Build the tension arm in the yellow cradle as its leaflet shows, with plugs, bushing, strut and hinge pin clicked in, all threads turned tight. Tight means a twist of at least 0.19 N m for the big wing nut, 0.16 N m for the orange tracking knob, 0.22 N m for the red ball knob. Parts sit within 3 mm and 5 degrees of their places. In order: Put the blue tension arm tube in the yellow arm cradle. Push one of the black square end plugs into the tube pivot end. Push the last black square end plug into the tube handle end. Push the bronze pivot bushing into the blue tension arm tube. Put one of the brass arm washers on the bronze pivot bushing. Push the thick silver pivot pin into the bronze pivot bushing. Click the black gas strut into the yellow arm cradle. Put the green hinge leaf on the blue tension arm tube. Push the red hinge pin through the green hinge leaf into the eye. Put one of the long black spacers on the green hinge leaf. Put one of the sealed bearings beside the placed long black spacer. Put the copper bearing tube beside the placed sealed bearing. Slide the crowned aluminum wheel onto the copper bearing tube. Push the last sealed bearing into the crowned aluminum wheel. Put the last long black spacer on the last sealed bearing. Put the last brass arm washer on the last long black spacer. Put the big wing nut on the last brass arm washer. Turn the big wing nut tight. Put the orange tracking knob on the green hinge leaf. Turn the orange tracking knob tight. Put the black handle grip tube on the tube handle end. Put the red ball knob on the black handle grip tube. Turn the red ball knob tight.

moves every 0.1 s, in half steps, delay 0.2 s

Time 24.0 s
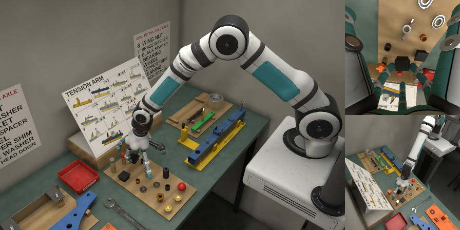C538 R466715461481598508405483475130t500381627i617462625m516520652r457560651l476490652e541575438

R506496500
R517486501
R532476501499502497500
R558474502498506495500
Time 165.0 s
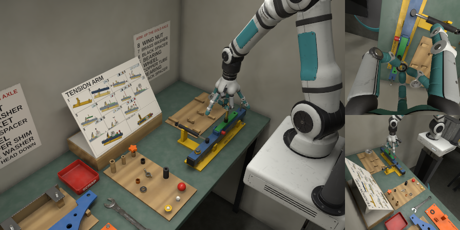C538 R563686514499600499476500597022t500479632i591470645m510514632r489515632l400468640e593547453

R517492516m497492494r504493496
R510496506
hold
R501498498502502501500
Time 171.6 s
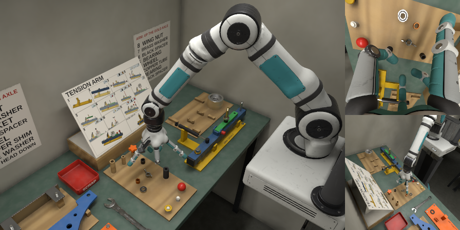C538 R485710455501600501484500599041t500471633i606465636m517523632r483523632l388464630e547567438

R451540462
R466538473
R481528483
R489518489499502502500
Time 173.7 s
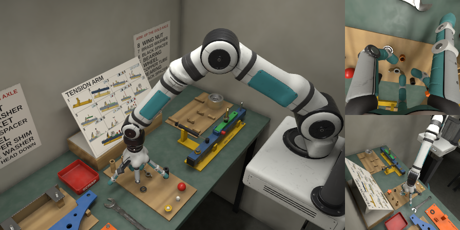C538 R469723443500600500485500599041t500471633i606465636m517523632r483523632l388464630e534582432

R504536502t500505500m497496500r503496500
R504538502t500504500m497496500r503496500
R504530502t500504500m497496500r503496500
R504520502t500505500m497496500r503496500
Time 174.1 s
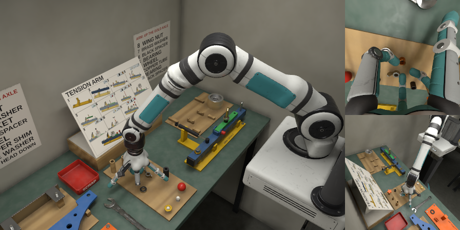C538 R469728444500600500485500599031t500477633i608465633m514519632r486519633l388464630e532586432

R503508499t500505500m497496500r503496500
Rt500505500m497496500r503496500
Rt500505500m497496500r503496500
Rt500501500m500499500r503496500
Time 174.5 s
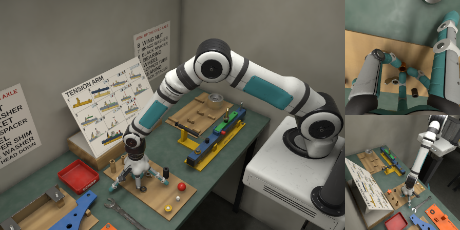C538 R469734444500600500485500599020t500483633i608465633m511515632r489515633l388464630e531590433

Rt500502498i504499496m499498498r501498498
Rt500506494i502500498m497495495r503495495l503501503
Rt500508494i498501502m495494495l506502505
Ri496501503m496495496l506502505
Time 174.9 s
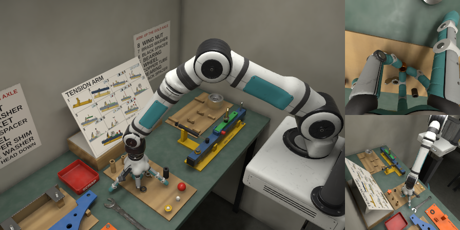C538 R469733444500600500485500599015t500485634i608465633m510513633r491512634l388464630e531590433

Ri496501503r504496496l506502505
Ri496501503l506502505
Ri495502504l506502505
Rl506502504
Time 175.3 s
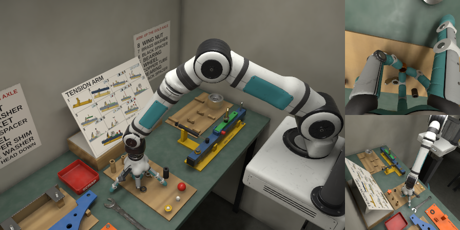C538 R469734444500600500485500599013t500486632i604466637m509512632r491512632l394466635e531590433

R504496502i498501501r504495496l503501502
R506482502
R510462506t500507495m496494496l504501502
R523442516
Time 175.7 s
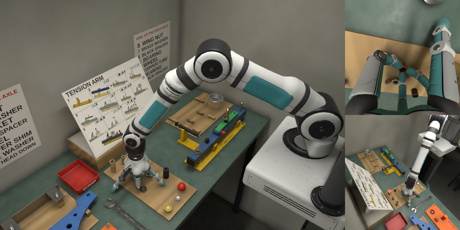C538 R469733444500600500485500599013t500486632i599468641m509512632r491512632l400468640e531590433

R539432527l504501502
R556438541t500508494m495494495r505494495l504501502
R571452554t500509494m495493495l504501502
R579462559t500509493m494493494r505493494l504501502
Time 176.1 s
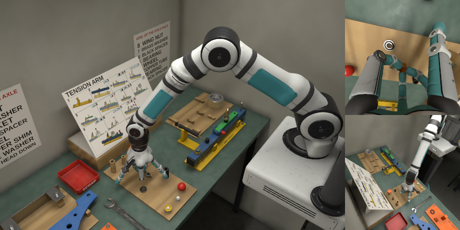C538 R474722447500600500485500599013t500486632i595469643m509512632r491512632l404469642e536580434

R581468560l503501502
R581468560l503501501
R581468560
R581468560
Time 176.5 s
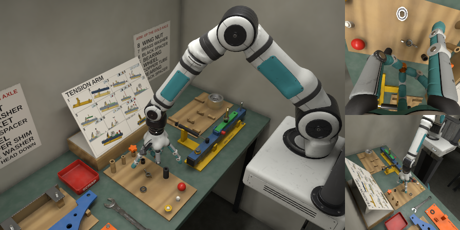C538 R490714459499600500485500599013t500487632i595469643m509512632r491512632l409470644e547568440

R583470561
R583470561
R581468560
R581468560
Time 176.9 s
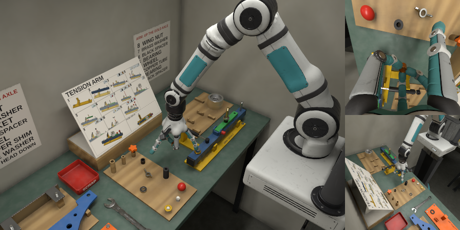C538 R508707473499600500485500599013t500487632i595469643m509512632r491512632l411471645e559560446

R583470561
R581470560
R581468560
R580468562m495492494r506494494
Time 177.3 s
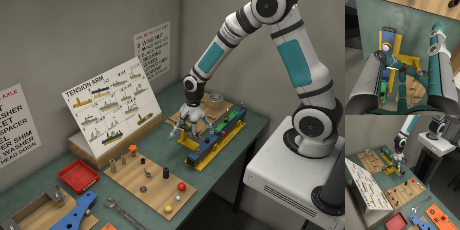C538 R525700486499600500485500599013t500487632i595469643m509512632r491512632l411471645e571554450

R581470560
R581470560
R581468560
R577470559
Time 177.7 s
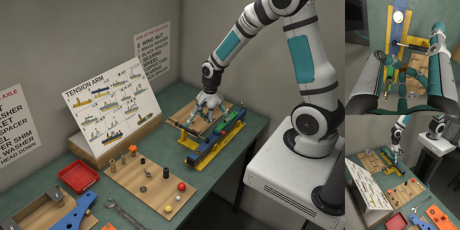C538 R543694500499600499485501599013t500487632i595469643m509512632r491512632l411471645e583550452

R571472554
R559478545
R548482535
R533488525
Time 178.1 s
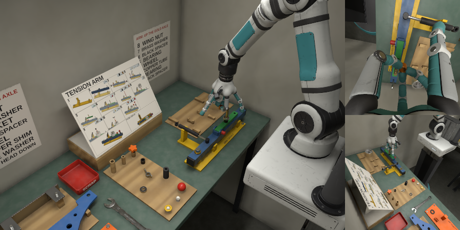C538 R560687512499600499485500599013t500487632i595469643m509512632r492512632l411471645e592548454

R522494516
R513498505
hold
R501498498
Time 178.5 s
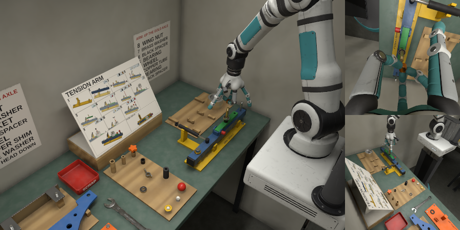C538 R568685518499600500485500599013t500487632i595469643m509512632r492512632l411471645e595547455

hold
hold
hold
hold
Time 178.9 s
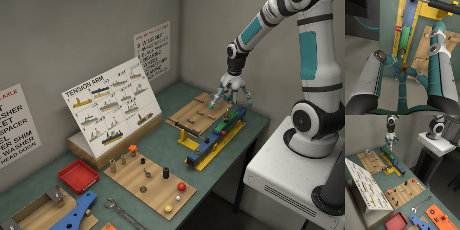C538 R568685519500600500485500599013t500487632i595469643m509512632r492512632l411471645e595547455

hold
hold
hold
R502498496
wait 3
R503514499
R503526499501500498500
R503530499
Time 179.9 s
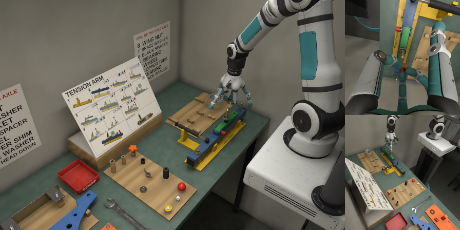C538 R568685518500600500485500599013t500487632i595469643m509512632r492512632l411471645e595547455

R503526499
R503522499
R503522499
R503530499
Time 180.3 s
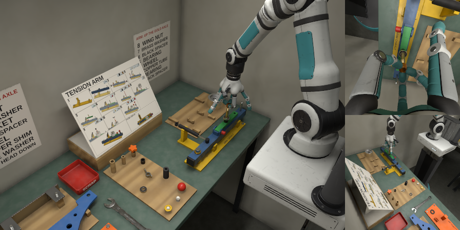C538 R568691518501600500485500599013t500487632i595469643m509512632r492512632l411471645e593550459

R501542498
R501544498
R502542496t500509494m494492493r506494495
R502532496500500500500
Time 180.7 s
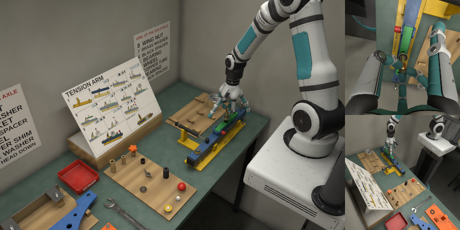C538 R568698519501600500485500599013t500487632i595469643m509512632r491512632l411471645e591553464

R501520498
R501508498
hold
hold
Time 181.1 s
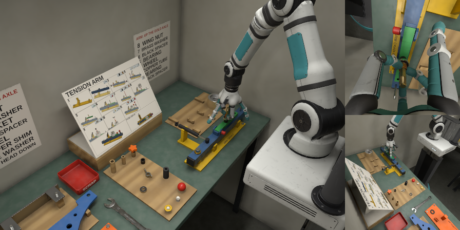C538 R568706519501600500485501599013t500487632i595469643m509513632r491512632l411471645e589557469

Rt500504497i502499499m497496497r504497497
Rt500499500i501500500m500499500r500499500
Rm501500500r499500500
Rt500499500m501501500r500501500
Rr500501499
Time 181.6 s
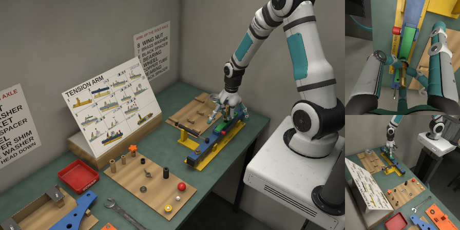C538 R568706519501600500485500599015t500486633i595469643m509513633r491513633l411471645e589557469

Rt500498499i502499499m501501499r500501499l498500499
Rt500494499i505498496m503504499r497504499l494498497
Rt500493500i510496493m504505500r496506500l488496493
Ri514495490l487496492
R503494499i512496490m501501501r499501501l487496492
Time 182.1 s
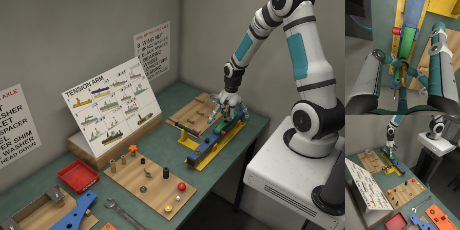C538 R568706518501600500485500599020t500483632i595469643m511515632r489515632l409470644e589557469

R503480499t500496500i508497493m502503500r498502500l490497493
R503462499t500493500i507498494m504505500r496505500l492497493
R501442498t500490501m506508501r494507501
R501428503t500489505i503499497m506509505r494509505
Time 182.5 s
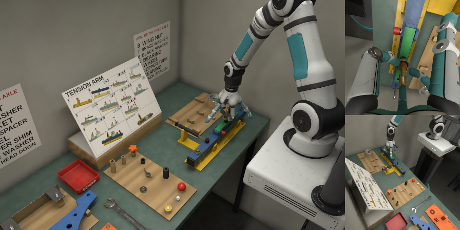C538 R568704518501600500485500599031t500477632i607465634m514519632r486519633l392465634e589556468

R499426528t500489509m506509509r494509509l493498494
R498432558t500490511m507509512r493509512
R496452583t500490509m507509509r494508508l496499496
R497478594t500490505m507509505r493509505l498499497
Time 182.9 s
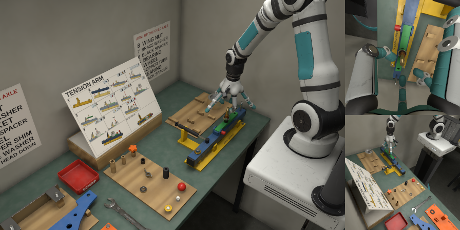C538 R568690521501600500485500599056t500464638i612464630m521529637r479529637l391465633e593550460

R497516594t500490502m506508502r494509502l498499498
R495546589t500489500m506509500r493510501
R495560585t500489500m507509500r493509500
R496562583t500489500m506509500r494509500l499500499
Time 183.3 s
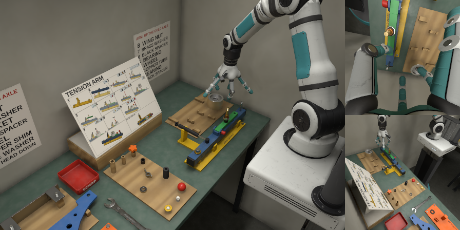C538 R567685541501600499485501599083t500451647i612463629m529540647r471540646l390464632e592556468

R496562581
R496562581
R497558579504500502500m501501500r499501500l498500498
R498554573
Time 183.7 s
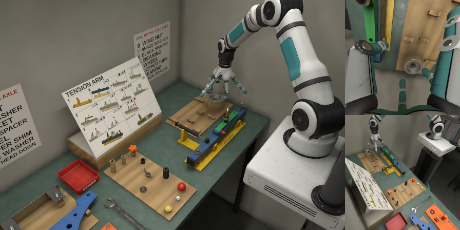C538 R566699560501600499485501599108t500438647i612463629m536550647r464550647l388464630e589572485

R497546559l497499497
R498538547
R498524532
R499514519l498499498
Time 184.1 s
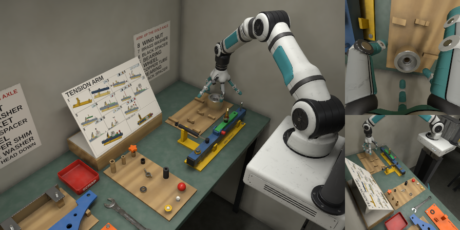C538 R565711576500600499485501599110t500437647i612463629m537551647r463551647l389464631e588590496

R500506506
hold
R501498498l500500499
hold
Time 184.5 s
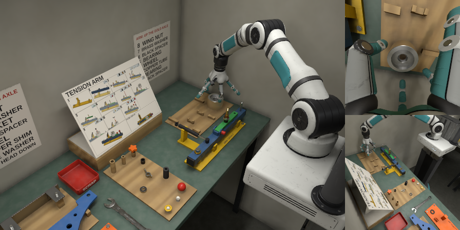C538 R565715581500600500485500599110t500437647i612463629m537551647r463551647l387463629e588597499

hold
Rl498499498
Rl498499498
hold
